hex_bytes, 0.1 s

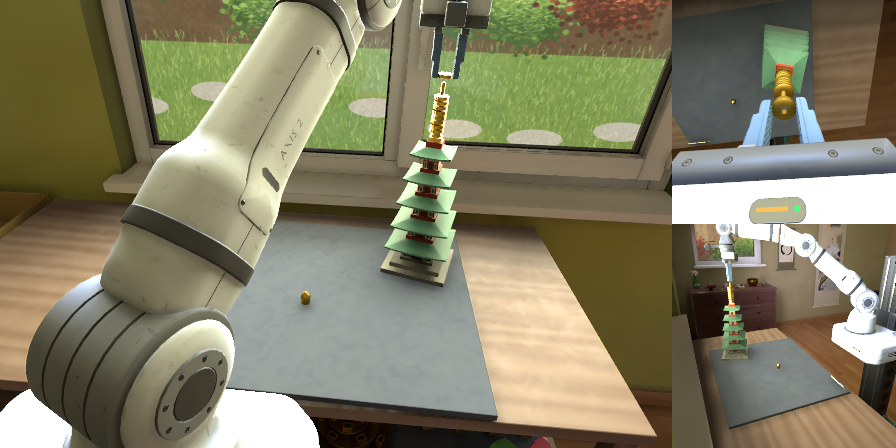R 200 165 817, 0 100 -1, 99 0 -15, 25. Base. Camera 600, 1 51 86, 100 -2 0

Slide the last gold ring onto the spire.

801801815800800800CFF800800800
